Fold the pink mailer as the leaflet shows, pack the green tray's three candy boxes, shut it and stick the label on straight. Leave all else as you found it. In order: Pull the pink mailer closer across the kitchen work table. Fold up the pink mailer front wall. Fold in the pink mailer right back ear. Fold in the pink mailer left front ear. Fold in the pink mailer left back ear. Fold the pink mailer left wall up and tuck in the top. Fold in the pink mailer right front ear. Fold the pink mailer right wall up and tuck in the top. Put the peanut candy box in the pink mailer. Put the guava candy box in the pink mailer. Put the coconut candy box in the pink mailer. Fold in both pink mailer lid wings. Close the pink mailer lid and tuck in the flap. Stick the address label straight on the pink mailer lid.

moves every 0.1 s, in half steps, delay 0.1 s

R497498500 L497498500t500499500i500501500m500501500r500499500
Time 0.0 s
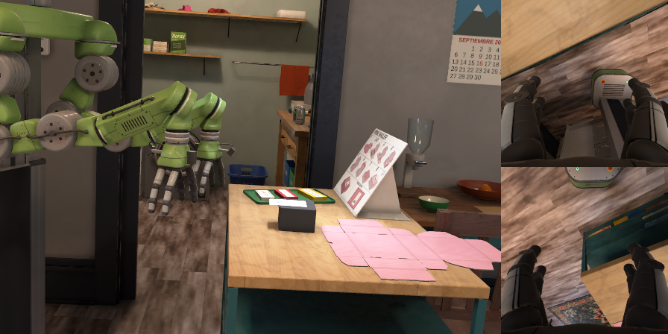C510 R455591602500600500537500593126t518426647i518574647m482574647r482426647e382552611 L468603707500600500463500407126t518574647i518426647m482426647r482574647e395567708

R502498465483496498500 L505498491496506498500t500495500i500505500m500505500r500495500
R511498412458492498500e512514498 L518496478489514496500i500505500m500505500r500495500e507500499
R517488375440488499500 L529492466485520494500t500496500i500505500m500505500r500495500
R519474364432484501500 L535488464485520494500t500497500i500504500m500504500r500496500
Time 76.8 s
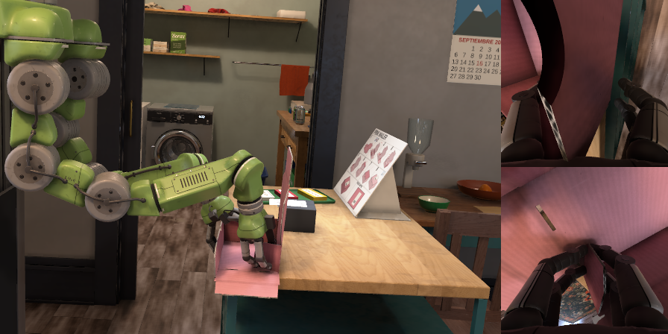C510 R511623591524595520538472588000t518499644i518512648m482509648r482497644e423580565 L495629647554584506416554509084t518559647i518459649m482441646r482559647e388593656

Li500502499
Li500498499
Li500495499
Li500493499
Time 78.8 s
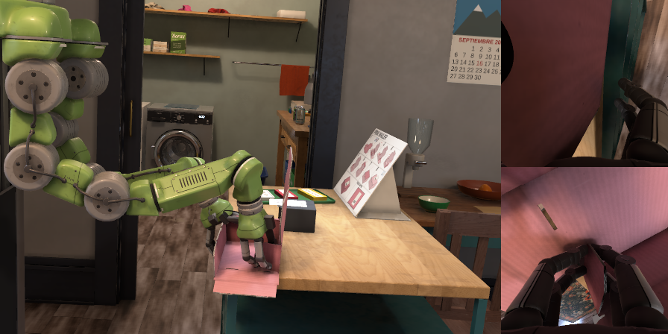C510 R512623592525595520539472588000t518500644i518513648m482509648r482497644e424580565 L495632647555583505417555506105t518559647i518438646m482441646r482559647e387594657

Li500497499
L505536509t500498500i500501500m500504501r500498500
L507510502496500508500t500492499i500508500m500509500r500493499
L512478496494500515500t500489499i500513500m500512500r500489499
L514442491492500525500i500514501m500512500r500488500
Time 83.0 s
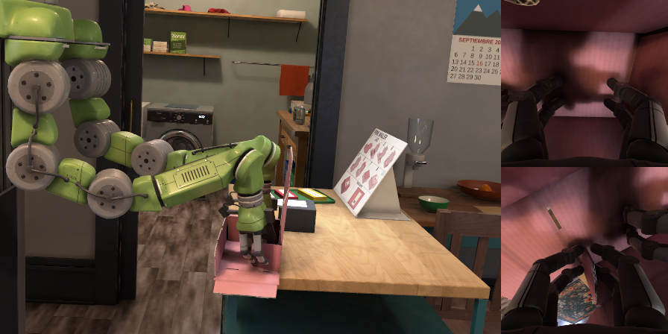C510 R510619591521596517539475589011t518490645i518517648m482515648r482490645e424578566 L508623625500600500504500600066t518541647i518459647m482460647r482541647e435572644

R494460512i500498499m500499500r500498501
R498474507t501500501m500499500
Rr500499500
Lm500497501r500501501
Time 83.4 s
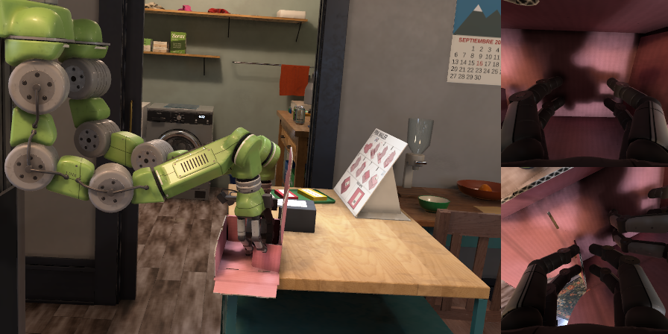C510 R509611593522596517539475589013t518486646i518514647m482515647r482487646e424575567 L508623625500600500504500600066t518541647i518459647m482460647r482541647e435572644

hold
Lm500496501
hold
hold
R502502499 Lr500502501
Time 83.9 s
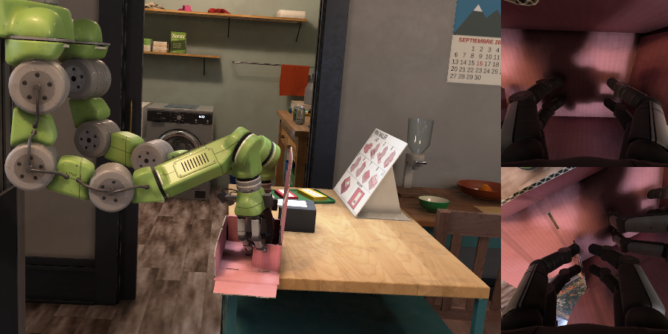C510 R509611593521596517539476589012t519486647i518514647m482514647r482486646e424575567 L508623625500600500504500600066t518541647i518459647m482460647r482541646e435572644

Li500499500
hold
Lm500495501r500502502
hold
R492486496507510505500t499495500i500505500m500505500r500494501 Li500499501
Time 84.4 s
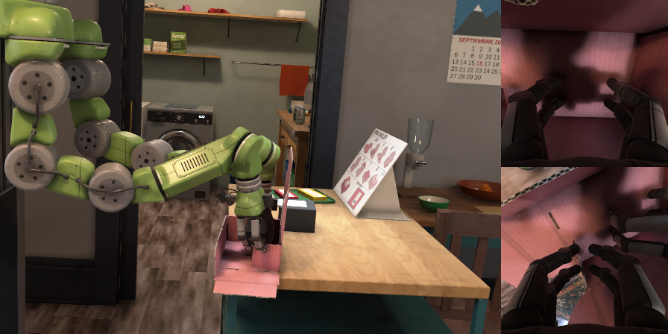C510 R508611593521596517539476589012t519486647i518514647m482514647r482486646e424575566 L508624625500600500504500600066t518541647i518459646m482460646r482541646e435572644

R472456487519524511500t499492499i500509500m500508500r500489500
R464438475526540507500t500493500i500508500r500492500
R474440465527554496500t500496500 Lm500495501
R497454451524562485500 Lr500503502
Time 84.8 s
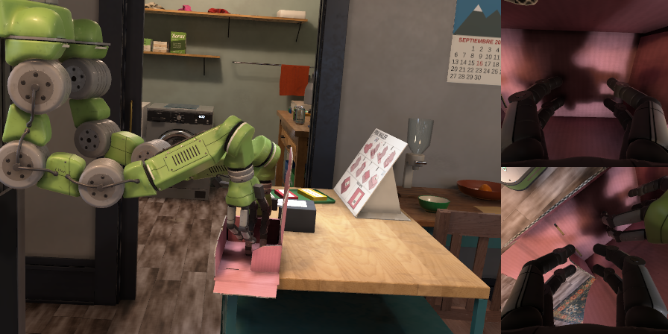C510 R503602589523594525557466575027t518478647i518522647m482521647r482477647e420572564 L508623625500600500504500600066t518541647i518459647m482459646r482540646e435572644

R521470437522566480500
R540484434518560478500r500501500
R552494443514550479500
R558498458508538481500
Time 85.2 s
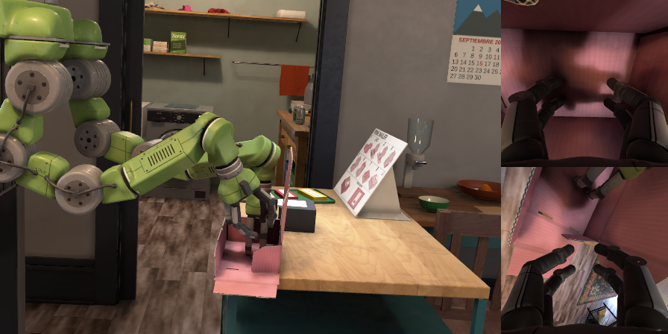C510 R508595577547585524576447537029t518478647i518523647m482522647r482477647e410576560 L508623625500600500504500600066t518541647i518459647m482460646r482540646e435572644

R561500474503528485500 Lm500494501
R561502484501522489500 Lr500503502
R557504488502520490500 Lr500504502
R521506485502524493500
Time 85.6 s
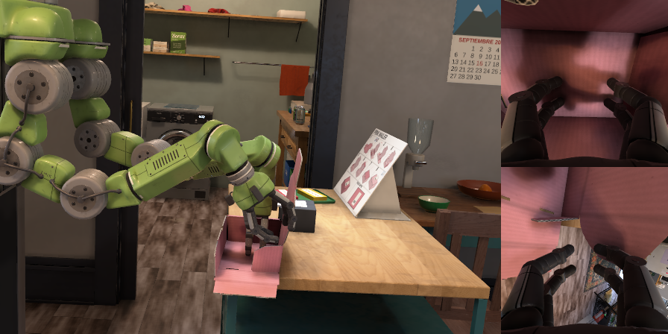C510 R520595571560579516576438520028t518478647i518521646m482522647r482478647e413578559 L508623625500600500504500600066t518541647i518459647m482459646r482540646e435572644

R464510481500530497500
R423512478498532501500
R410514478498534504500
R429510483499526506500
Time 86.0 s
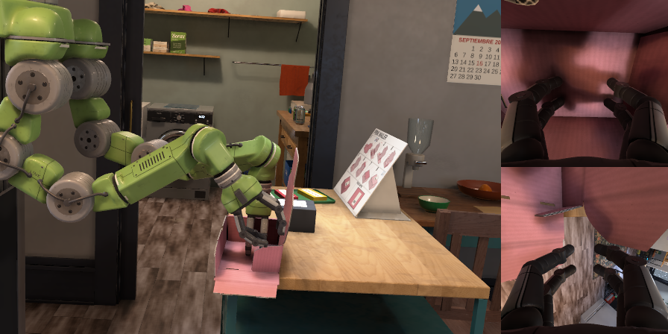C510 R512596566563578503578437503029t518478647i518522647m482522647r482478647e405580560 L508623625500600500504500600066t518541647i518459647m482460646r482540647e435572644

R465506492500514503500 Lm500493501
Lr500505502
hold
hold
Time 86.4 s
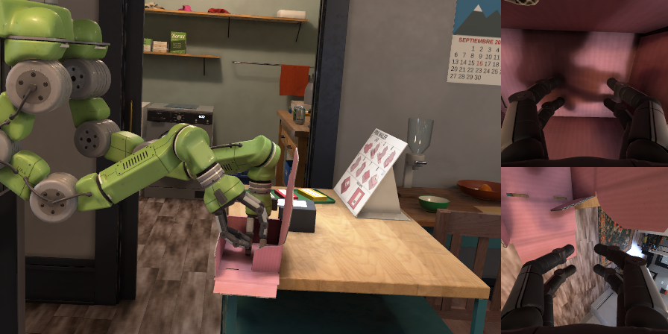C510 R504597564562578497578438495029t518478647i518522647m482522647r482478647e397581559 L508623625500600500504500600066t518541647i518459647m482459646r482540647e435572644

R460506501499498508500
R419510501500498513500
R399512502500500516500
R400514504499502518500e434500492
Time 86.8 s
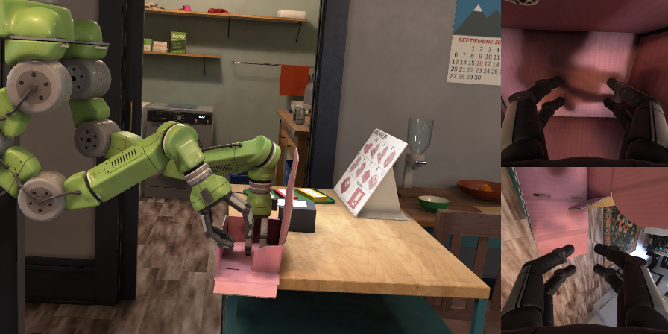C510 R493598564558582497581442496029t518478647i518523647m482522647r482478647e390580559 L508623625500600500504500600066t518541647i518459647m482460646r482540647e435572644

R406520517503510523500
R413530529503518526500 Lm500492502
R432540534502520524500 Lr500506501
R453552531502518519500
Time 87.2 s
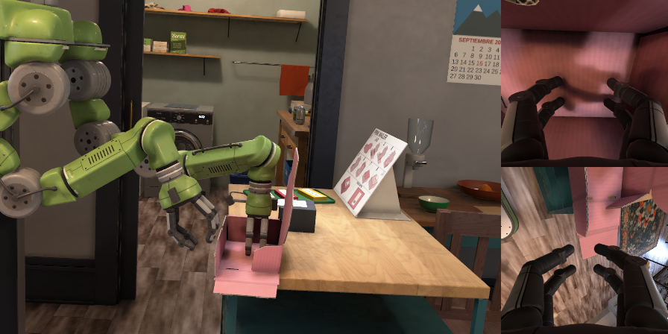C510 R473603568545589494588455488029t518478647i518523647m482522647r482478647e378579556 L508623625500600500504500600066t518541647i518459647m482460647r482541647e435572644

R477560526503512513500 Lm500492501
R499560521502504509500
R530544512500494503500 Lm500491501
R552526501499484498500
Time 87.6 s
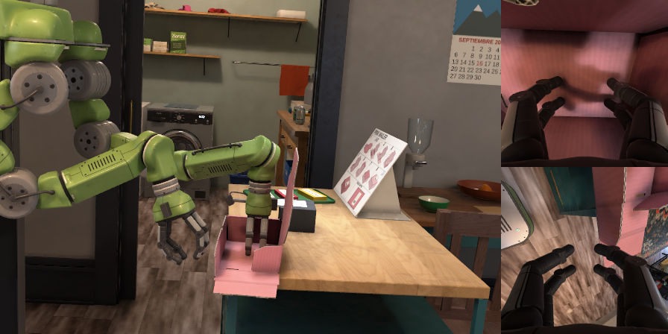C510 R469615572537593492591462481029t518478647i518523647m482522647r482478647e376579555 L508623625500600500504500600066t518541647i518459647m482460647r482541646e435572644

R566512498500472497500
R571506502501460502500
R570504510499446506500 Li500498500
R566502518499434508500
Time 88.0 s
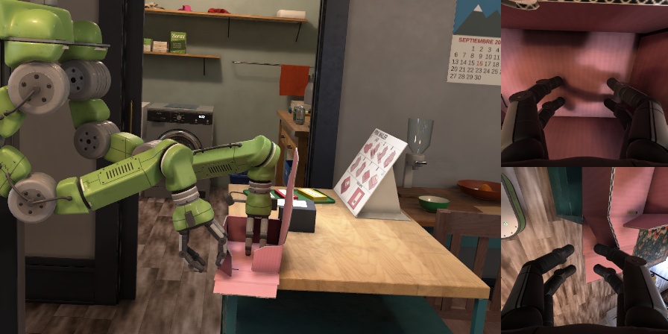C510 R482617573537593501593462503028t518478647i518522646m482522647r482478647e385581558 L508623625500600500504500600066t518541647i518459647m482460647r482541646e435572644

R557500529496426511500 Lm500490500
R550498537494422512500
R537498542492422512500 Lm500490501r500507502
R525496547492422512500
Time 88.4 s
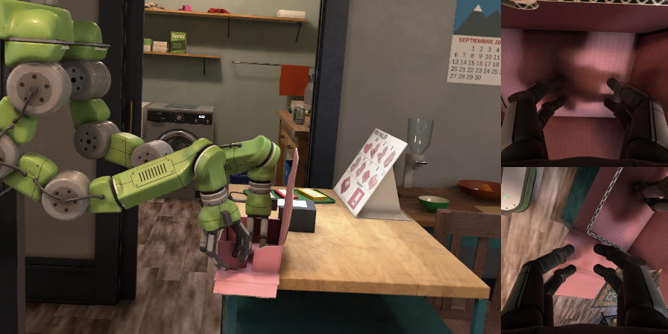C510 R493617579525596515580471552028t518478647i518522646m482522647r482478647e402580560 L508624625500600500504500600066t518541647i518459646m482459646r482541646e435572644

R510496554490422510500
R500494557491428508500i500502500 Lm500490501
R495476545494452505500
R494454528498484501500
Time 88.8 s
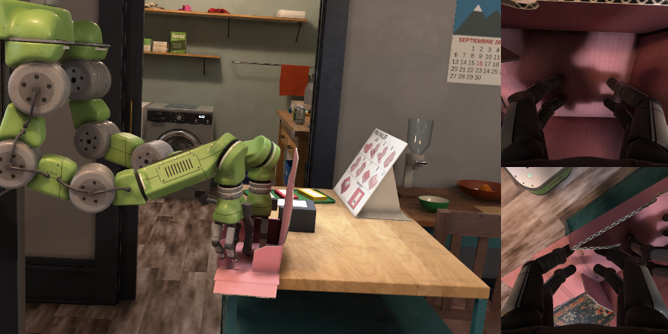C510 R493615590509598518543480588029t518478647i518522646m482522647r482478647e415576564 L508624625500600500504500600066t518541647i518459646m482459646r482541646e435572644

R494442505503516497500 Li500499501
R491446482506542495500 Lm500490501
R481464467511562491500i500499500 Lr500508502
R472482459511574488500
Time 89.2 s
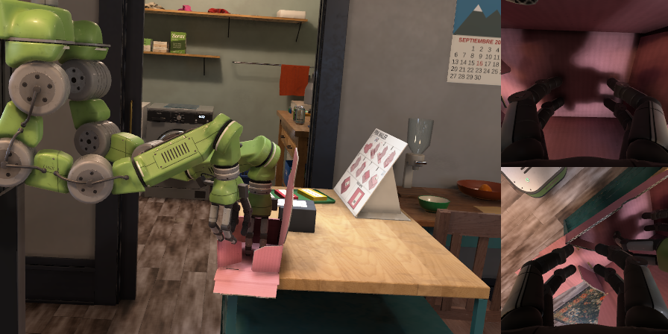C510 R492604590515597519556476579030t518477647i518524647m482522647r482478647e414571564 L508623625500600500504500600066t518541647i518459646m482459646r482540646e435572644

R468490457513578487500
R472492459513572487500
R483496473507546492500
hold
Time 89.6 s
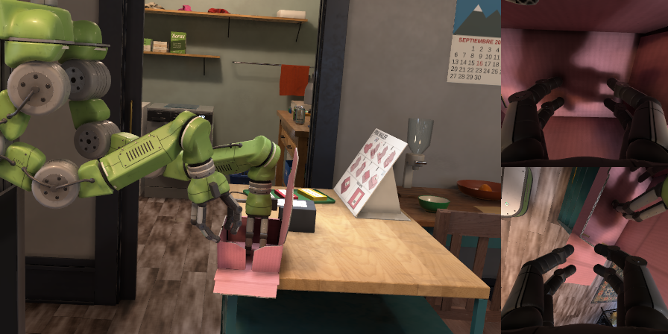C510 R485601581533593515585464538029t518477647i518523646m482522647r482478647e397573560 L508623625500600500504500600066t518541647i518459646m482459646r482541647e435572644

Lm500490501
Lr500508501
R500508500502504499500t500498500i500502500m500503500r500497500
R479534494508524488500t500492500i500508500m500508500r500491500
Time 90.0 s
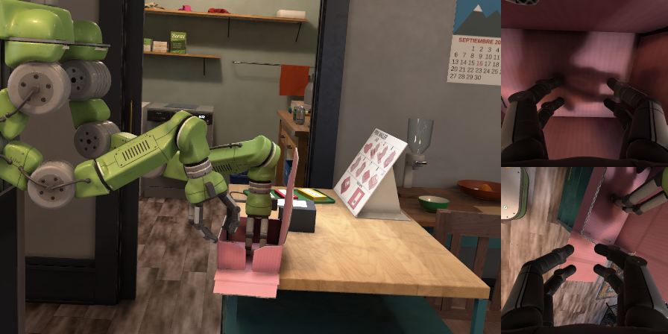C510 R485601580534593513586463535030t518477647i518523646m482522647r482478647e395574560 L508623625500600500504500600066t518541647i518459646m482459646r482541647e435572644

R459562484514544479500t500487500i500513500m500513500r500486500
R445576480517554473500t500484500i500517500m500517500r500483500 Li500498501
R445576480517556471500t500483500i500518500m500518500r500482500 Lr500509502
R447578479517558471500t500485500i500516500m500516500r500484500
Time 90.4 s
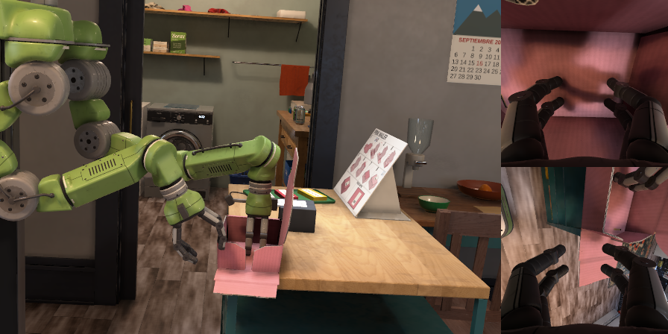C510 R476613577552585509585448503060t518462647i518537647m482537647r482462647e376580556 L508623625500600500504500600066t518541647i518459646m482459646r482541646e435572644

R451576481516556472500
R462572485514544476500
R477568490509530482500 Lm500491501
R493568495505516491500
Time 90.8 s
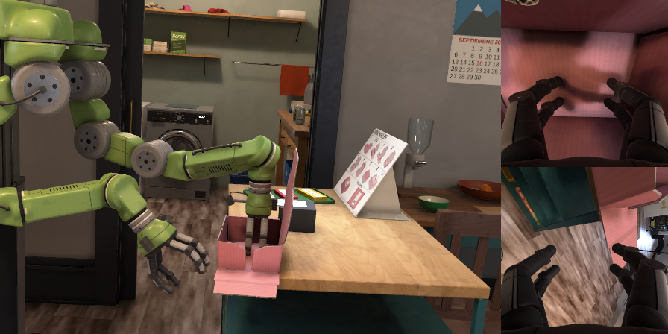C510 R467628573568574496569435468084t518450647i518550647m482550647r482450647e356581544 L508623625500600500504500600066t518541647i518459647m482458647r482541647e435572644

R506564501
R510564500
R510560500
R508538501
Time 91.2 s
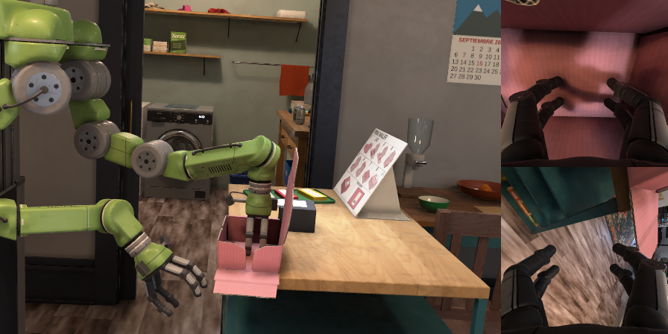C510 R467642572569572494566433464085t518450647i518550647m482550647r482449647e356584542 L508623625500600500504500600066t518541647i518459647m482458647r482541647e435572644

Re500546497
Li500497501
Lm500492501
hold
Lr500509501
R513502500
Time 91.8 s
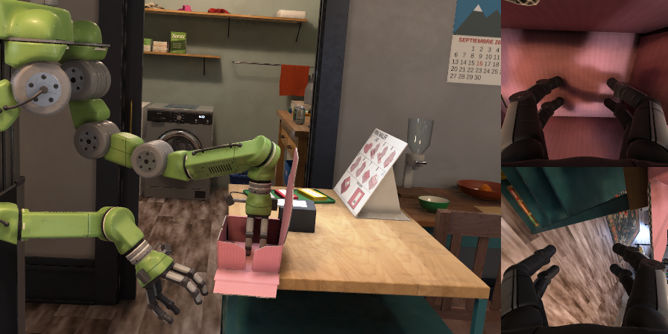C510 R467644572569572494566434464085t518450647i518550647m482550647r482449647e356586543 L508623625500600500504500600066t518541647i518459647m482458647r482541647e435572644

R528504500498502501500e518520516 Le498508501
R542504502e529528523 Le498506501
R547506501 Li500496501
R538494500 Lm500492501
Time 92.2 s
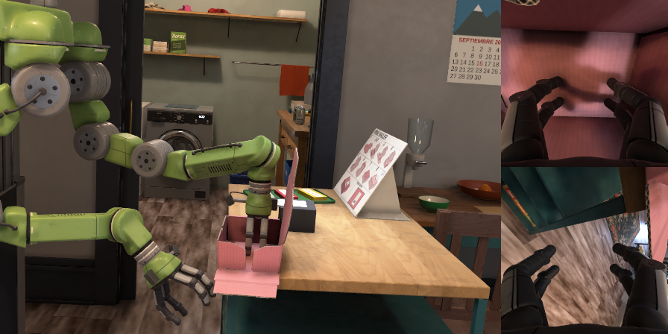C510 R473645572569572493566434464085t518450647i518550647m482550647r482449647e360589546 L508623625500600500504500600066t518541647i518460647m482458647r482541646e435572644

R522476498506500501500
R509458498510500500500i500501500 Lm500493501
R504448499514500499500
R502444506517500499500i500503500
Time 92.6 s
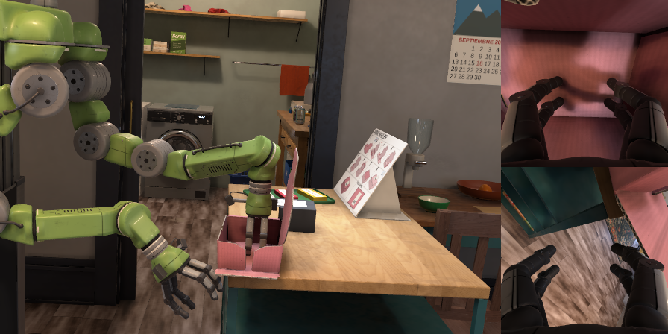C510 R477639572569572496565435461082t518450647i518548647m482550647r482449647e362590549 L508623625500600500504500600066t518541647i518459647m482458647r482541646e435572644

R502442512520500499500i500505499
R505436519520500499500i500508499
R509432524517498499500i500512498
R505442522517498502500i500512499 Li500498500m500497500
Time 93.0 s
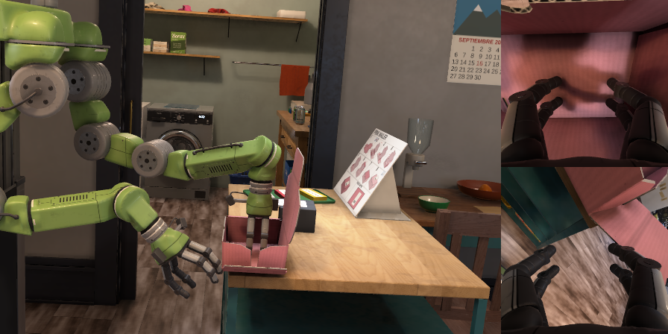C510 R476629574569572506566442452078t518449647i518543647m482550647r482449647e359587551 L508623625500600499504501600067t518541647i518458647m482456647r482544646e435572644

R510434525516496500500i500514498 Lm500497501r500505501
R514434533512494498500i500517498 Lm500497502r500502501
R512450537506494501500i500514498 Li500501500m500502500r500499502
R517464540500492500500i500502500 Lm500503500r500498501
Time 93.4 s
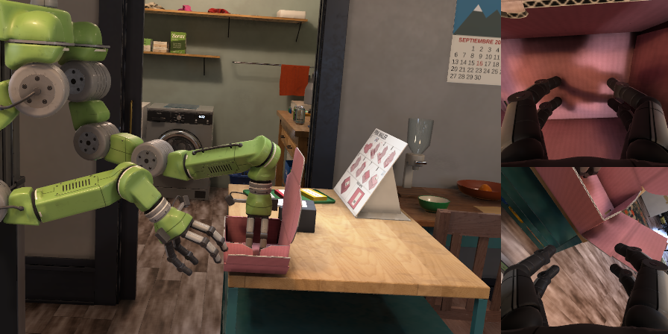C510 R477617579567572515568447448091t518449647i518556646m482550647r482449647e361584552 L508623625500600500504500600068t518541647i518457647m482455647r482547646e435572644

R527472540494488499500i500494501 Lr500497501
R526482533494488499500 Lm500505500r500496501
Ri500495501 Li500502501m500505501r500495502
R505500506 Lm500506501r500494502
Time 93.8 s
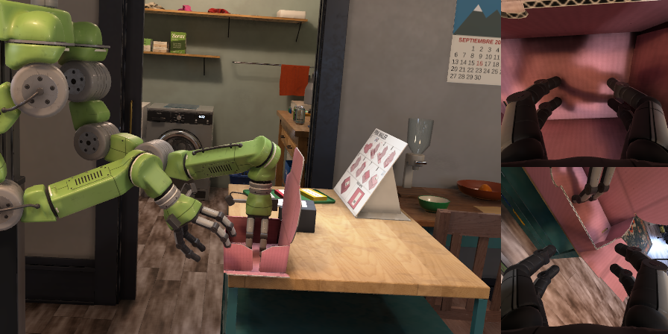C510 R481611586567572518571446454087t518450647i518553646m482550647r482449647e369585552 L508624625500600500504500600068t518541647i518457646m482455646r482547646e435572644

Li500503501m500507501r500492502
Lm500508501r500491502
R495518491493500495500e481512492 L491536505m500509501r500490501e498508501
R480546472482498481500 L494540505i500504501r500489501
R472568459475496472500 L494544505m500510501r500488501
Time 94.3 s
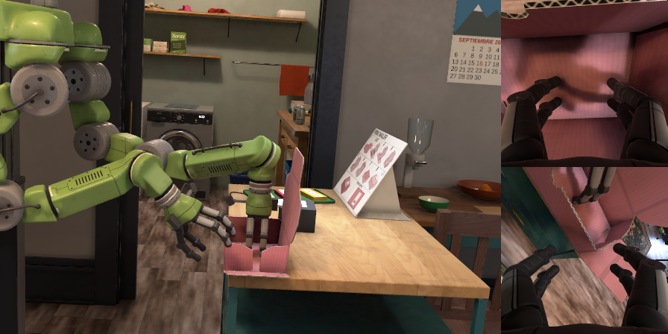C510 R481612585568572516570444455086t518450647i518551647m482550647r482449647e368586552 L508623625500600500504500600068t518541647i518457647m482455647r482547647e435572644

R471574454471494467500 L495546504m500511500r500487500
R485576453470494465500 L495548504i500505500m500512500r500486500
R502578452468494467500 Lm500512500r500485500
R516578453468496467500 Lm500513500r500483501
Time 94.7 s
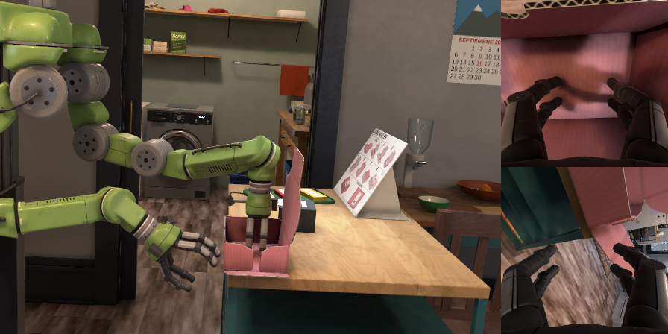C510 R475626575582557506556422471086t518449647i518551647m482550647r482449647e352587546 L508624625500600500504500600067t518541647i518458646m482456646r482548646e435572644

R522576454471496467500 Lt500499500m500508500r500490501
R531566465476496473500 Lt500494500i500509500m500510500r500489501
R546542481485496484500 Lt500490499i500514499m500515499r500484500
R559518493492498493500 Lt500489499i500517499m500517499r500481500
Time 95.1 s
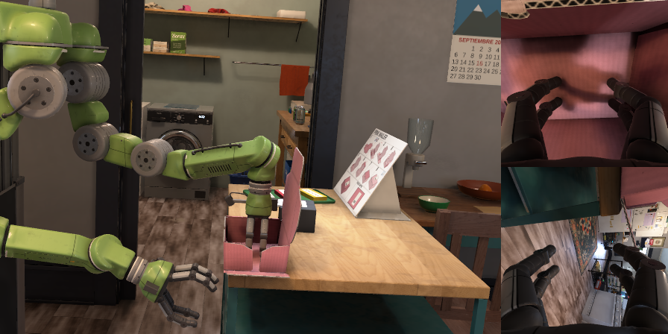C510 R478641566593537499537408491086t518449647i518551647m482550647r482449647e350594549 L508624624500600500504500600066t518541647i518458646m482456646r482548646e435572644

R567506500 Lt500493499i500513499m500515499r500483500
R559500503 Lt500501500i500506500m500510500r500485500
R541490506 Lt500503501i500500501m500506501r500487501
R521486506 Lt500505501i500497501m500504501r500488501
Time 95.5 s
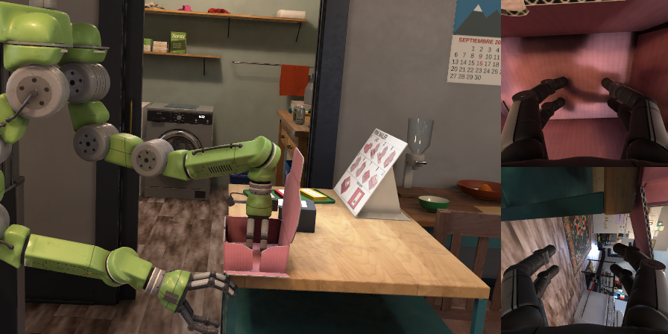C510 R490642565594534499534406494086t518449647i518551647m482550647r482449647e360598554 L508624625500600500504500600049t518532646i518468645m482461645r482547645e435572644

R509482508501500502500 Li500496501m500503501r500490501
R506480508504500502500 Lt500506501i500495501m500502501r500491501
R506478511506500501500i500502499 Li500494502m500501502
R506476513506500501500 Lt500507501r500492501
